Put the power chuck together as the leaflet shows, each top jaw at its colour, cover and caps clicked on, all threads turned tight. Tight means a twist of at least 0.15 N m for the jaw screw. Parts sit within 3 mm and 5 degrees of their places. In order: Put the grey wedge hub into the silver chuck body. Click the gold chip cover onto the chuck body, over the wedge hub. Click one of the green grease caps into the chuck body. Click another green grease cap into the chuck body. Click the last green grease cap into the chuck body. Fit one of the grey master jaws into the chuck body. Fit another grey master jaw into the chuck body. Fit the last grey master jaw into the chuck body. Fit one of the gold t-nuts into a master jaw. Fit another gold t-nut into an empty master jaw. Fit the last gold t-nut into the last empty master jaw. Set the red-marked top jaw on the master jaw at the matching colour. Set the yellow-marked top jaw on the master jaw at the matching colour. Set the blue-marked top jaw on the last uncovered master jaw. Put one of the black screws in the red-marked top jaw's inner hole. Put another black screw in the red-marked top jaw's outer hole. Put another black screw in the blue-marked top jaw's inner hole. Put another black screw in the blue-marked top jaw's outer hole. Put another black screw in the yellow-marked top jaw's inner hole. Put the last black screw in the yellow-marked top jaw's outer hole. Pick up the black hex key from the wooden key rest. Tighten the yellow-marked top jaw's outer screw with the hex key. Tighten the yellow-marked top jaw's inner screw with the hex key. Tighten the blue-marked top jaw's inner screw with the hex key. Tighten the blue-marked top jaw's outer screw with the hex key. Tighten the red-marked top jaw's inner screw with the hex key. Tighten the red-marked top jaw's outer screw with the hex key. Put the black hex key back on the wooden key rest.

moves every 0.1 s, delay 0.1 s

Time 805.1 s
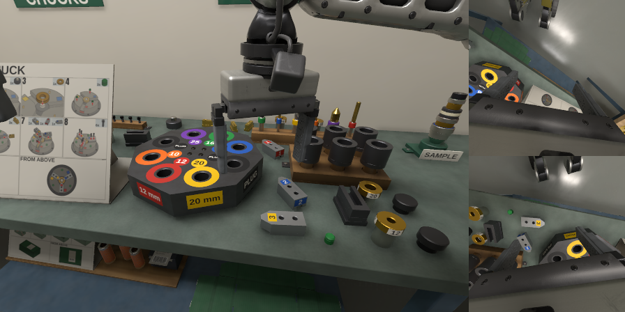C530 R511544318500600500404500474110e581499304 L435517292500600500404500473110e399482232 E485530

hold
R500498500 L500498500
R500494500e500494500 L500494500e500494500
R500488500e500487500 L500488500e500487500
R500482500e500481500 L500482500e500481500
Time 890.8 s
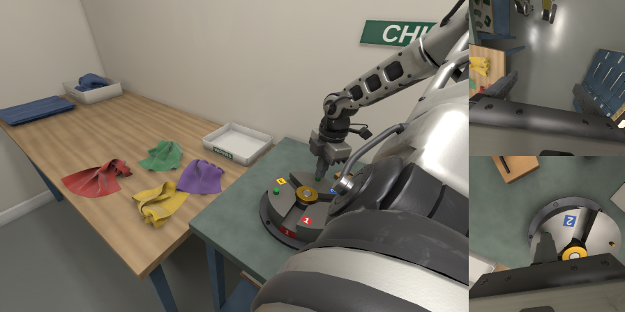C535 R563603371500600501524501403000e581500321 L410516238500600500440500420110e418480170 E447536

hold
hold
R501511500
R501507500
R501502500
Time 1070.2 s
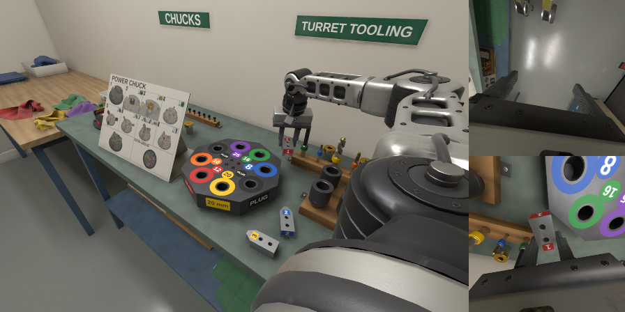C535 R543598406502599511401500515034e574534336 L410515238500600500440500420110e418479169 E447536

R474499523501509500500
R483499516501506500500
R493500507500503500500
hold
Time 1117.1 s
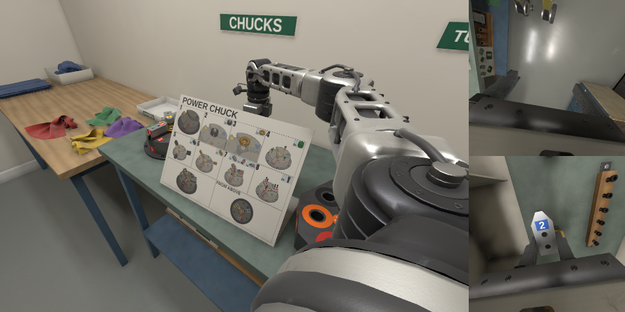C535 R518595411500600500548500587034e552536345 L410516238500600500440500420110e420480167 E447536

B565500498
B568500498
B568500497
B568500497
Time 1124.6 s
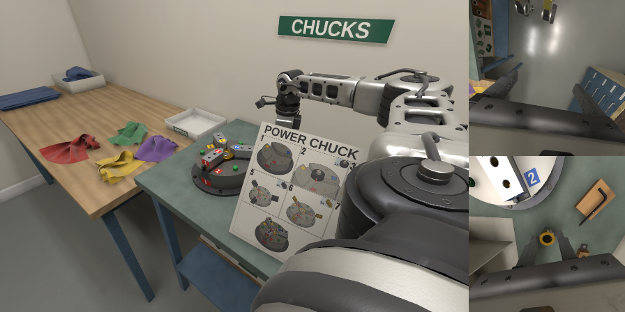C535 R541600398500600500530500595039e575534335 L410516238500600500440500420110e418480169 E447536

R521509499500504500500
R510504500500502500500
hold
hold
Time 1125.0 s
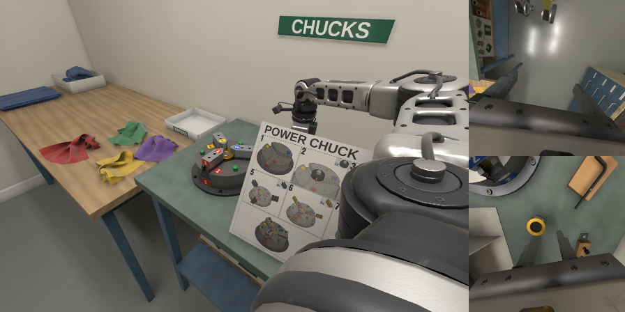C535 R552604398500600500537500593039e579534333 L410516238500600500440500420110e418480169 E447536

hold
B503500495
B511500482
B520499467
R500501501 B524499461
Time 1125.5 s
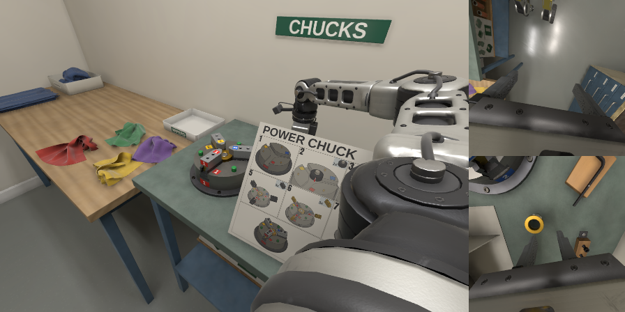C535 R552604398500600500537500593039e579534333 L410516238500600500440500420110e415480172 E447536

B519500469
R501500499 B510500487
R500499498 B510500510
B517500528
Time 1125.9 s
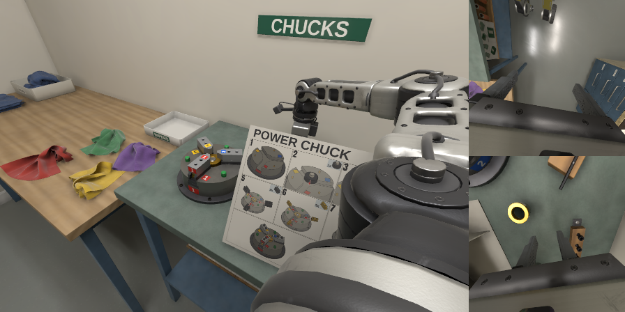C535 R552605397500600500537500593039e579534332 L410516238500600500440500420110e418480169 E447536

R496501501 B524501536
R496501502 B522501531
L500500499 B512500516
R504499498 L503499498
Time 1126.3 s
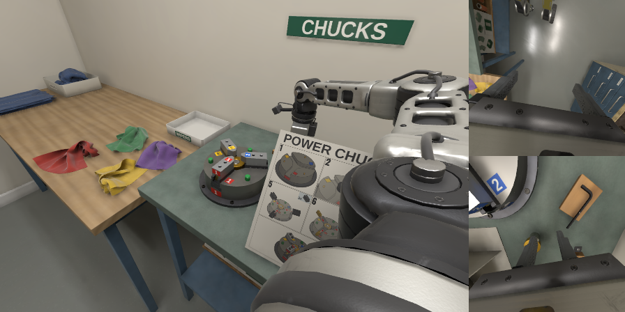C535 R552605397500600500537500593039e580534333 L410516238500600500440500420110e418480169 E447536

L504498499
R501500500
hold
hold
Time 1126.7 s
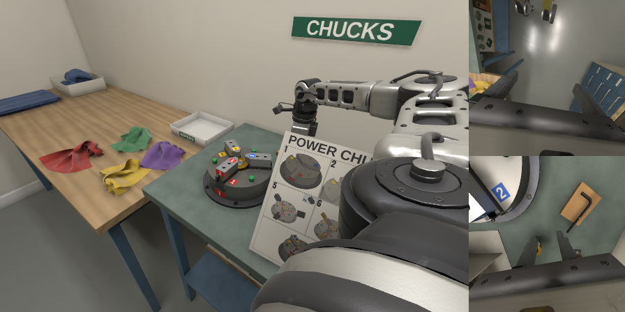C535 R552605398500600500537500593039e579534333 L410516238500600500440500420110e417480169 E447536

hold
R509501501500502500500
R520503502500504500500
R534504503500506500500
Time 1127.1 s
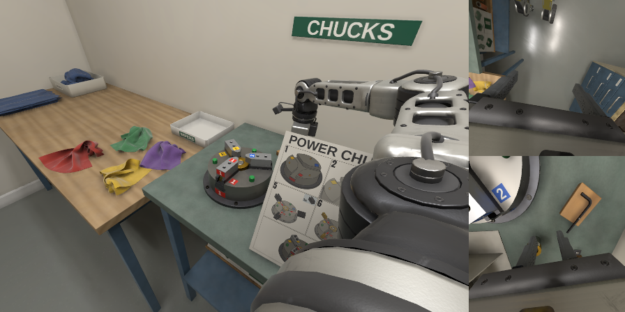C535 R553605398500600500538500593039e579534333 L410516238500600500440500420110e418480169 E447536

R544505503500507500500
R553506504500509500500
R556507503500510500500
R553506503500509500500
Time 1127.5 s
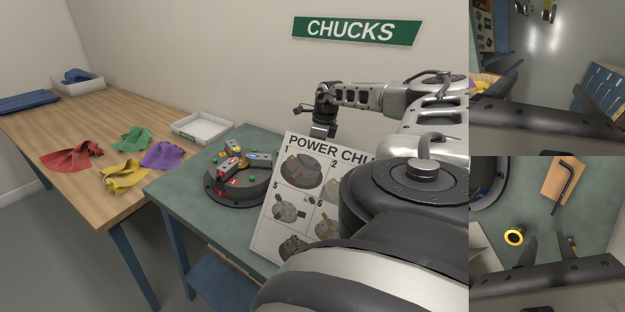C535 R571607399500600500547500588039e581533331 L410516238500600500440500420110e418480169 E447536

R546505501500508500500
R533505501500506500500
R522504501500504499500
R511502501
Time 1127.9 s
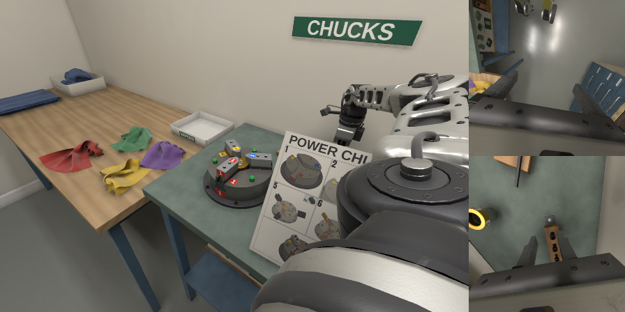C535 R591609400499600500558501581039e579534333 L410516238500600500440500420110e418480169 E447536

hold
hold
hold
hold
hold
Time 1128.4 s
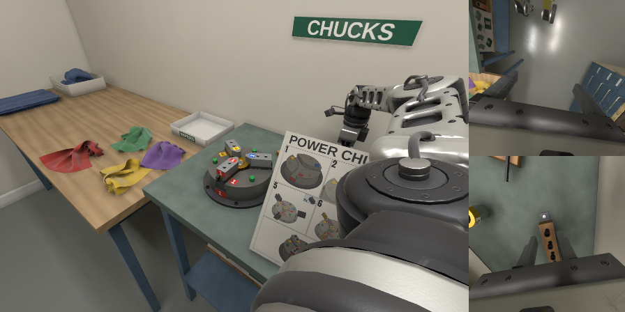C535 R593610400500600500559500581039e579535333 L410516238500600500440500420110e418480169 E447536

hold
R500506500500500500486
R500512500
R500514500
R501512500
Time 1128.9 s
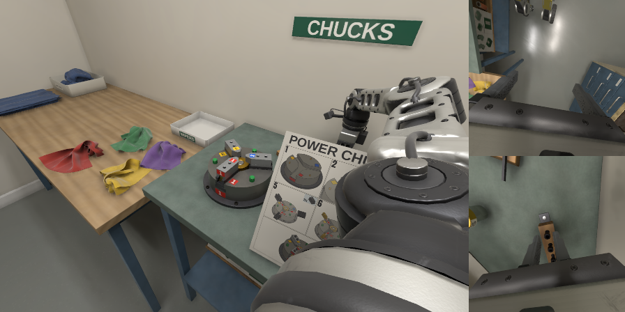C535 R593613400500600500559500581025e578535334 L410516238500600500440500420110e418480169 E447536

R501507500
hold
hold
R499500500500500500475
hold
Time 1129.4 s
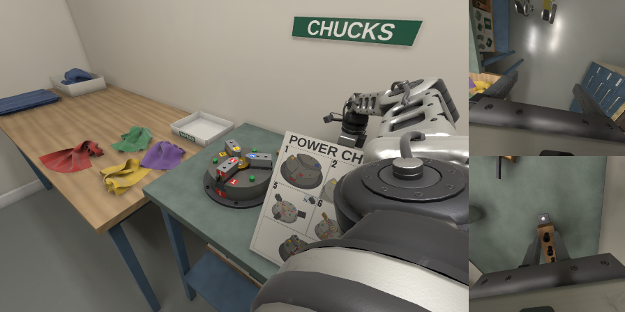C535 R593615400500600500559500581025e576536335 L410516238500600500440500420110e418480169 E447536

hold
hold
hold
hold
